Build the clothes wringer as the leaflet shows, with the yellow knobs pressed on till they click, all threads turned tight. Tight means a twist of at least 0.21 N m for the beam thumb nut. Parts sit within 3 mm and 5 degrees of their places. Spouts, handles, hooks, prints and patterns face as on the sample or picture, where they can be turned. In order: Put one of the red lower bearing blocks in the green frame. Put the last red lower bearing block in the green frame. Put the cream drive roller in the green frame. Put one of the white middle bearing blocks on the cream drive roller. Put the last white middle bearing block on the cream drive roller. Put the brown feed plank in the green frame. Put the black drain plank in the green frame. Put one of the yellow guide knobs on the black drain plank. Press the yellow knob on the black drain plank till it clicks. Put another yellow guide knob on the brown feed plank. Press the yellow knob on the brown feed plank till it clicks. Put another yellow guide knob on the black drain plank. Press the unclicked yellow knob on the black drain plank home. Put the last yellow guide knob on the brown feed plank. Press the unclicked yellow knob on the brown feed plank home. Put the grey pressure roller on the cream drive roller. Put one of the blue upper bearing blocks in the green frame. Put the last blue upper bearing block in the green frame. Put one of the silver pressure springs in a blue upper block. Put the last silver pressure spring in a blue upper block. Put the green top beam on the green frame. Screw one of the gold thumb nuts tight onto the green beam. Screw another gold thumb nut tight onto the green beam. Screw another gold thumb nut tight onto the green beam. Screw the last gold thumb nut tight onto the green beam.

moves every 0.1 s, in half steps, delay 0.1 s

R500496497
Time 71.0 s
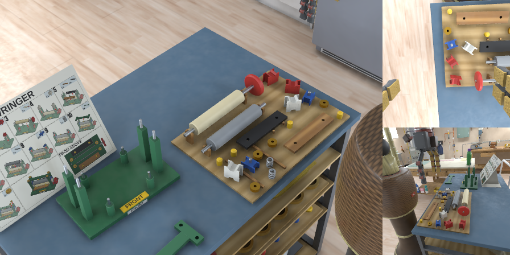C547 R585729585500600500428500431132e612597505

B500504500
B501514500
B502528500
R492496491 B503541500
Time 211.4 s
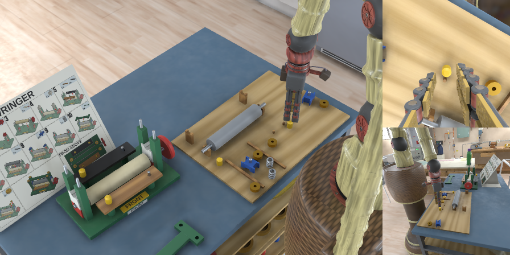C547 R564796548500600499472500404032e573631507

hold
hold
hold
R500514497
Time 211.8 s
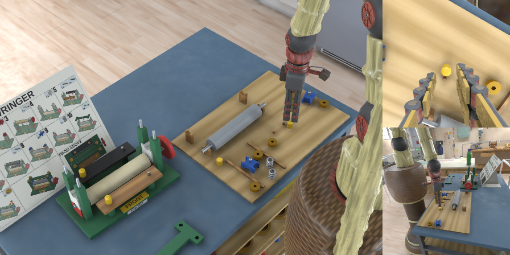C547 R564796548500600500472500404032e573631506

R500530497
R499538496
R499536498
R500528497
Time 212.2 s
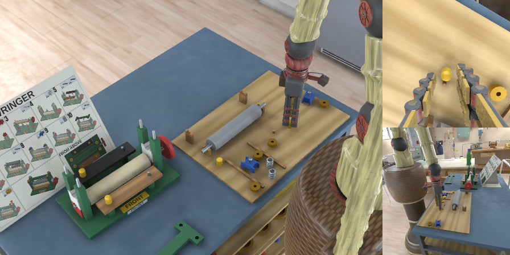C547 R564804548500600499472499404032e572637510

R501518494
R500506497
hold
hold
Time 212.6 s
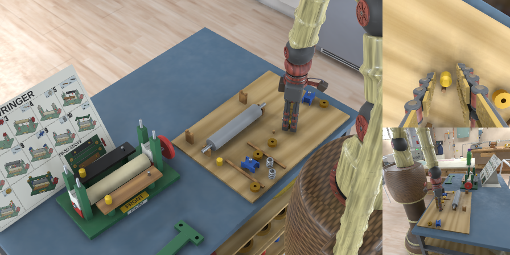C547 R564807548500600499472499404032e572640512

hold
R499496498501500502477
hold
hold
hold
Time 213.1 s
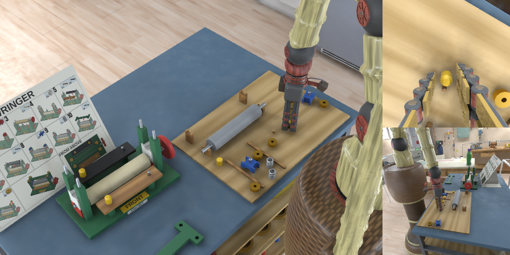C547 R564806548499600500472500404032e572640512

hold
hold
hold
hold
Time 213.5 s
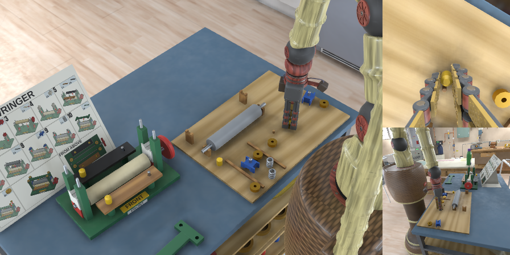C547 R564806548499600500472500404016e572640512

hold
hold
R500490497
R500476497
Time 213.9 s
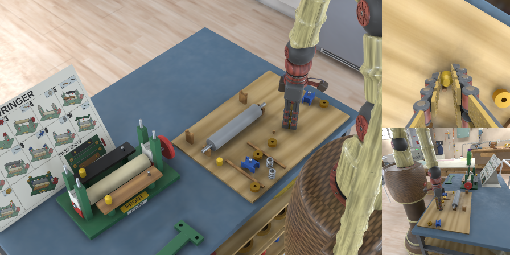C547 R564806548499600500472500404016e572640512

R493454495
R478434492
R452426485
R420430477499500498500
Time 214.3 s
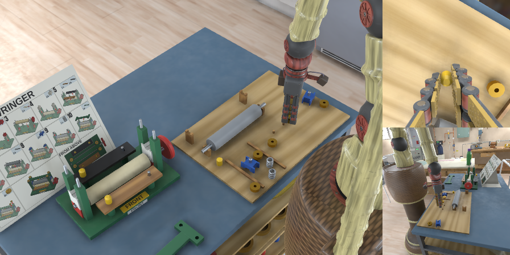C547 R562798548499600500472500404015e571633507

R398442472
R385454469500502500500
R382460469
R381460467
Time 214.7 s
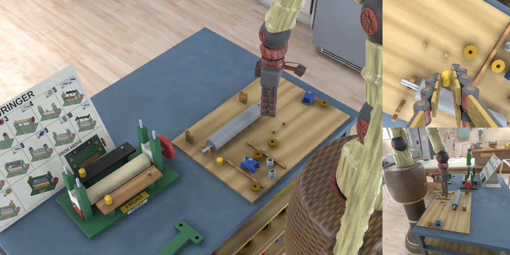C547 R542786543501600501471501404015e560624497

R381462467
R383462466497502503500
R382462469
R381462470500502503500
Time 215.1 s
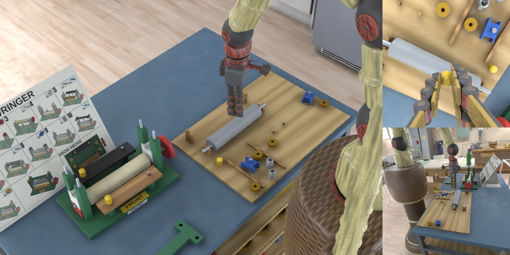C547 R517778536501600500470501404015e549621489

R382462469500502503500
R382462469
R382462469498502501500
R382462469
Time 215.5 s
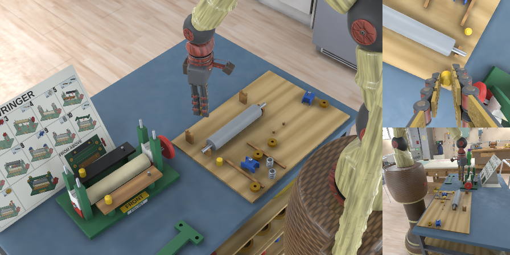C547 R491770529500600501469501405015e538620482

R384462470498502501500
R384462470
R384462470500502503500
R385462469
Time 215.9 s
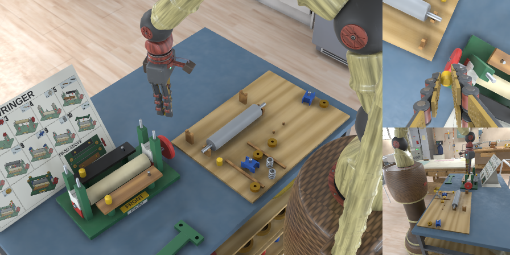C547 R462762522501600500468500405015e525623476

R387476471
R389498471
R413540478
R454584488
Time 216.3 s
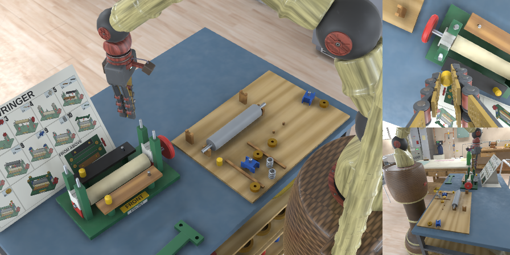C547 R441759516501600500467500406015e515629474

R492608496500502503500
R506600501
R508574501
R506550501
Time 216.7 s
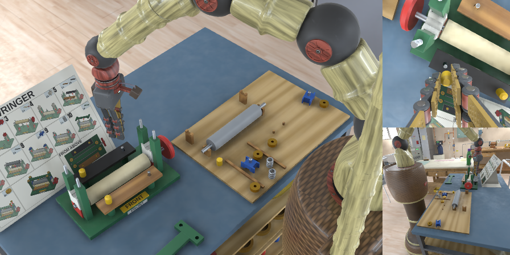C547 R434778515501600500466500406015e506642476

R504530499
hold
hold
hold
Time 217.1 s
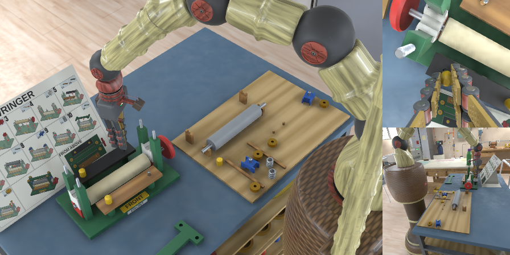C547 R434786515500600500466500406015e504647477

hold
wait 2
R506496501
hold
R506496501
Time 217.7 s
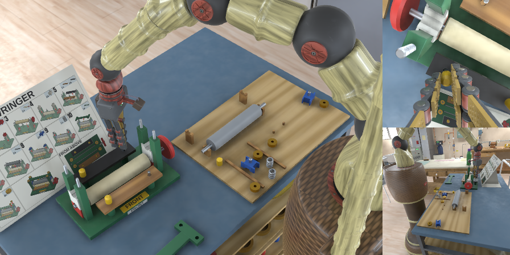C547 R434786515500600500466500406015e505647477

hold
hold
R501500502
R501502502
R501504502
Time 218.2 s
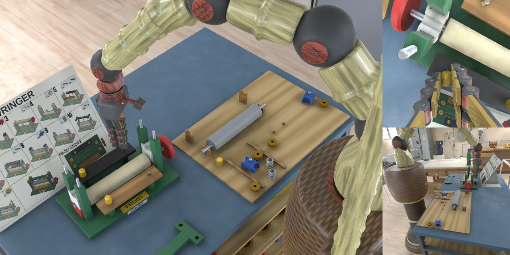C547 R435787515500600500466500406015e505647477

R503502500
R503502500
R504504499
R504506499
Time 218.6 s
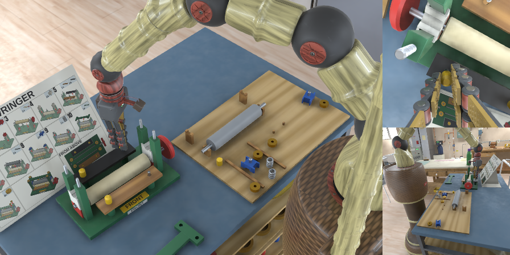C547 R434788515500600500466500406015e504648478

R502508499
hold
hold
hold
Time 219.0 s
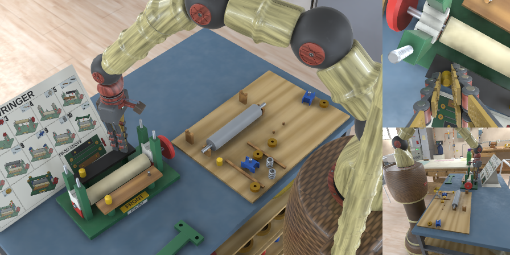C547 R434790515500600500466500406015e503650478

hold
hold
R504504499500500500510
R504510499500500500509
